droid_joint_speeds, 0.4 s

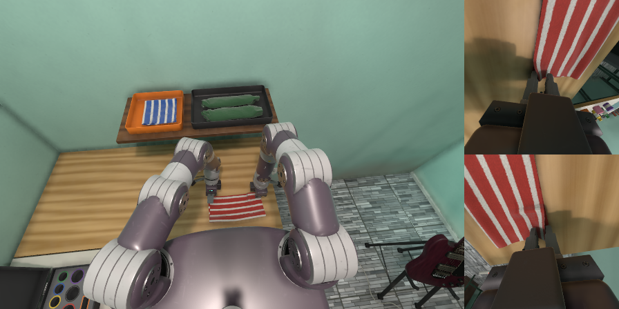R joints -2 70 34 76 103 0 169, 400 -176 782, 2 0 -100, 100 0 2, 18. L joints -21 94 -2 68 0 40 -69, 396 61 783, -33 13 -93, -94 -2 33, 18. Torso joints 867. Base. Head -6 56. Camera 14 -8 1731, 55 -6 -83, -10 -99 0

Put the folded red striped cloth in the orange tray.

[0.01, -0.15, 0.01, 0.06, 0.00, -0.01, -0.01, 0.78, 0.04, -0.10, -0.02, 0.03, 0.02, 0.03, -0.05, 0.81, 0.000, 0.000, 0.000, 0.000, 0.00, 0.00]
